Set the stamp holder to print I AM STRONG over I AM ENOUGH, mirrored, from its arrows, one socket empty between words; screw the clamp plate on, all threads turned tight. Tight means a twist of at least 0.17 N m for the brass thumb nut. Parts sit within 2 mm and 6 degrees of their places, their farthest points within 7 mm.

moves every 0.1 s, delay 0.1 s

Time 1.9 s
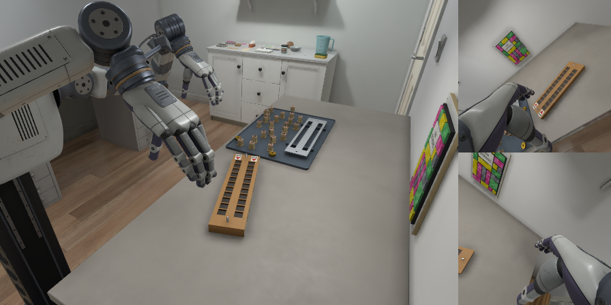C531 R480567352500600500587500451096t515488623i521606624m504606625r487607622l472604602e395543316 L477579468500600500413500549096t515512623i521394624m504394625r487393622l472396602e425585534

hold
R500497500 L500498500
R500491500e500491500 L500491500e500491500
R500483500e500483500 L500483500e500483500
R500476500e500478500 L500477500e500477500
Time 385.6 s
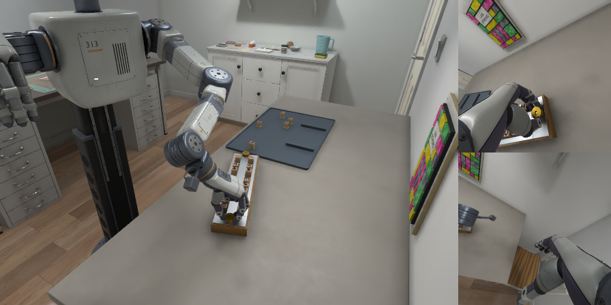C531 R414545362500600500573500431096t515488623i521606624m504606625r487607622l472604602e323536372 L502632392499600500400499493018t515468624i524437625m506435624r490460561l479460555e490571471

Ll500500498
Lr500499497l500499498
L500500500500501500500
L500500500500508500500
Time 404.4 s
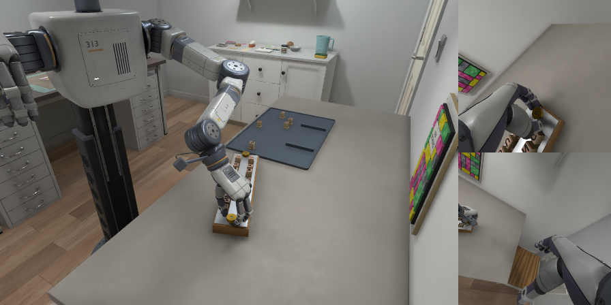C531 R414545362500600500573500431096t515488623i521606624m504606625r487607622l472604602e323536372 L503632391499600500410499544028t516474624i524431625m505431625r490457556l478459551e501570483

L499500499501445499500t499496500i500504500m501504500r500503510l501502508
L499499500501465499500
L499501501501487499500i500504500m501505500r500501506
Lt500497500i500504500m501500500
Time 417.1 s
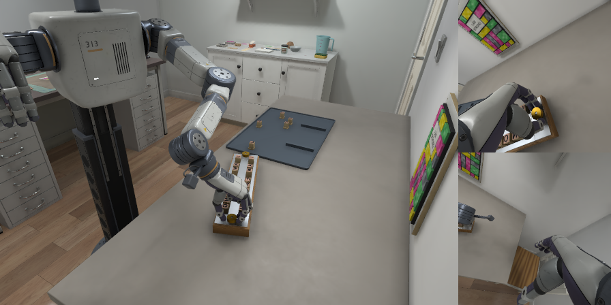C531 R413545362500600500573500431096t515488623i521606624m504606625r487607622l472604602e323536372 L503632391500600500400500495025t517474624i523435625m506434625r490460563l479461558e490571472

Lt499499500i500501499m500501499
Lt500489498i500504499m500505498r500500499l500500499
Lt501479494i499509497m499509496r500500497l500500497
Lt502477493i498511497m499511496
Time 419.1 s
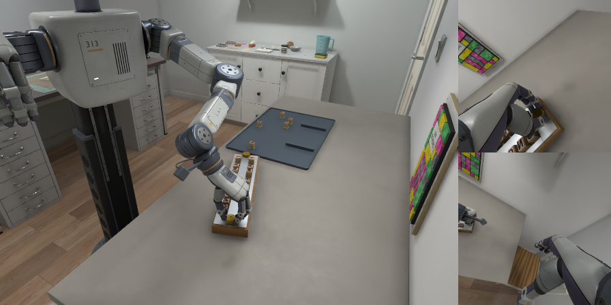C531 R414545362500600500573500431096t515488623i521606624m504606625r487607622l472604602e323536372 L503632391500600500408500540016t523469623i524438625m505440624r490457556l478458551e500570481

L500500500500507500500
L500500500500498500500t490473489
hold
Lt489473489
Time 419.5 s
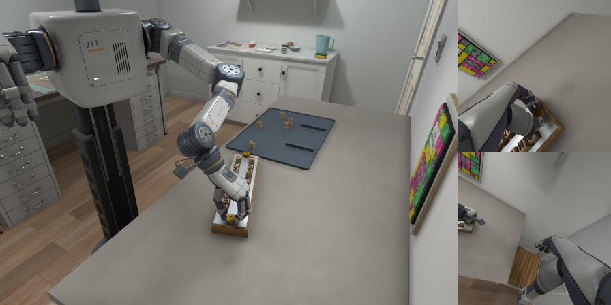C531 R414545362500600500573500431096t515488623i521606624m504606625r487607622l472604602e323536372 L503632391500600500408500540016t522470624i524438625m506439624r490457556l478458551e500570481

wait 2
Lt495483494i498509497m500507497
Lt498496499i500502499m500502499
Lt500502500i500499500m500498500
Lt499503500i500497500m500496500
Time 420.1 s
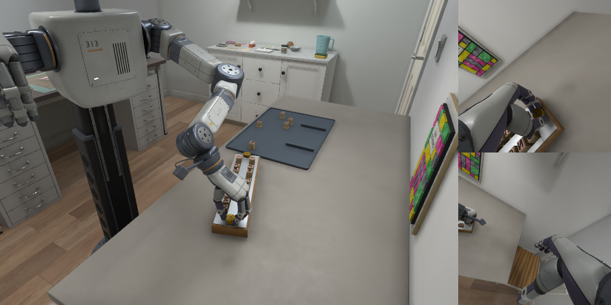C531 R414545362500600500573500431096t515488623i521606624m504606625r487607622l472604602e323536372 L503632391500600500408500540018t523471624i524437625m506439624r490457556l478458551e500570481

Lt499504500i500495500m500495500
Li500496500
Li500498500
Lt497501500i500499500m500498500r500501502l500500502
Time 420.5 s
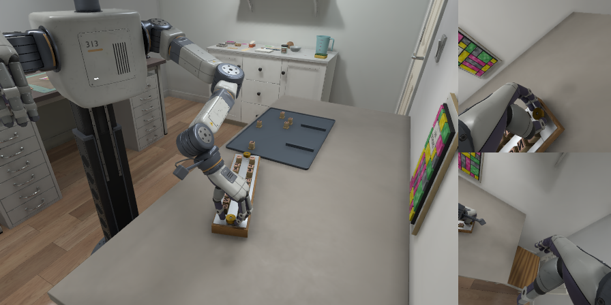C531 R414545362500600500573500431096t515488623i521606624m504606625r487607622l472604602e323536372 L503633391500600500409500541027t522475624i524432625m506434624r490457556l478458551e500570481

L500498500t495501500m500498500r500502506l500501503
L500493500t495501501m500498501r500501504l501503504
L500486500t496500501l501502505
L499478501i500499500r501502504l500500503
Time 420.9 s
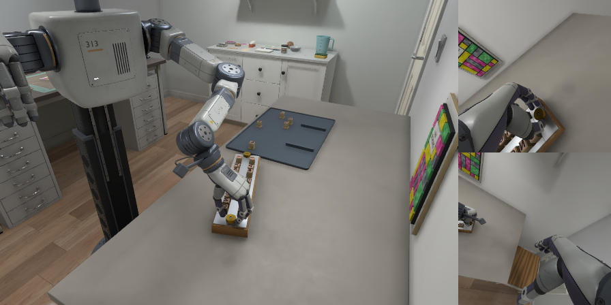C531 R414545362500600500573500431096t515488623i521606624m504606625r487607622l472604602e323536372 L503630391500600500409500541029t517476625i524432625m506431625r490459561l478461556e501569482

L499473502t499508500i500491500m500491500l500499503
L498470505t499521500i500479501m500479500l500500502e508484503
L496469509t499523500i500477500m500477500r500499502l501501502e510483506
L493470514
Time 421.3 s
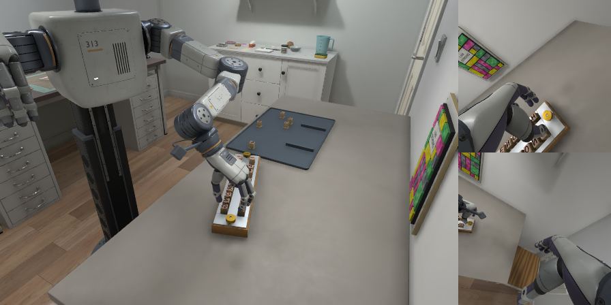C531 R414545362500600500573500431096t515488623i521606624m504606625r487607622l472604602e323536372 L502617393500600500409500541066t515493625i524412626m506413626r491461565l478461559e504563483

L490472520
L488473525
L487475528m500499500
L487477528
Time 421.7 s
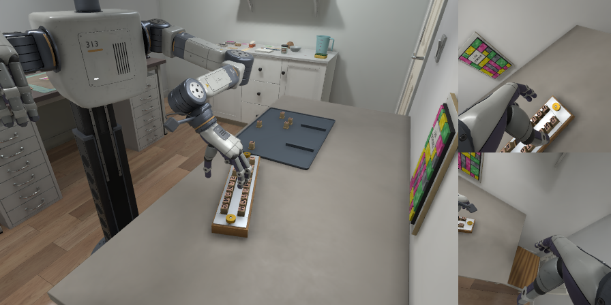C531 R414545362500600500573500431096t515488623i521606624m504606625r487607622l472604602e323536372 L497605403500600500409500541079t515500625i524406625m506406625r491460566l479461560e509559490

L487480526e510490515
L490484521
L493489515
L495494508
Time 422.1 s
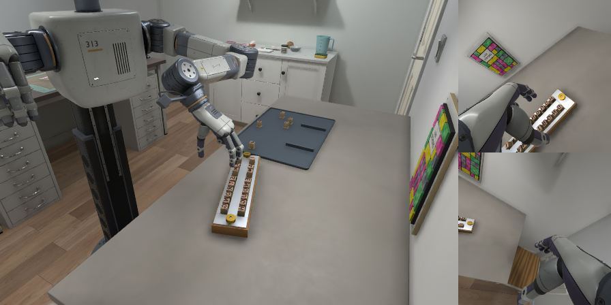C531 R414545362500600500573500431096t515488623i521606624m504606625r487607622l472604602e323536372 L493598413500600500409500541079t515500625i524406625m506406625r491460566l479461560e512556495

L498497504
hold
L500500500
hold
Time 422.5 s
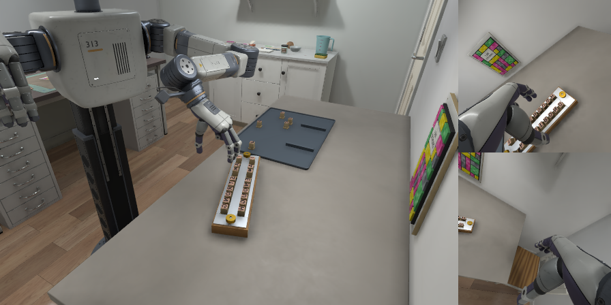C531 R414545362500600500573500431096t515488623i521606624m504606625r487607622l472604602e323536372 L492598414500600500409500541079t515500625i524406625m506406625r491460566l479461560e512556495

hold
hold
hold
hold
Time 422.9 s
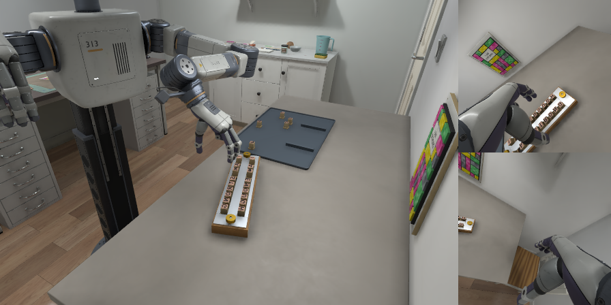C531 R414545362500600500573500431096t515488623i521606624m504606625r487607622l472604602e323536372 L492598414500600500409500541079t515500625i524406625m506406625r491460566l479461560e512556495

hold
hold
hold
hold
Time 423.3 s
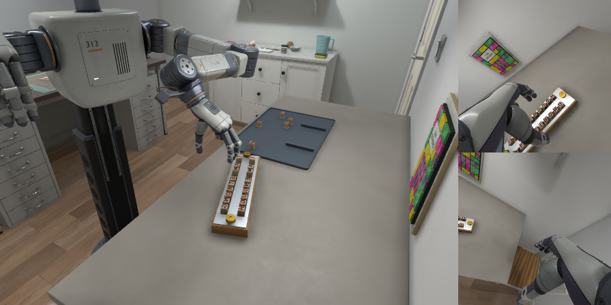C531 R414545362500600500573500431096t515488623i521606624m504606625r487607622l472604602e323536372 L492598414500600500409500541079t515500625i524406625m506406625r491460566l479461560e512556495

done
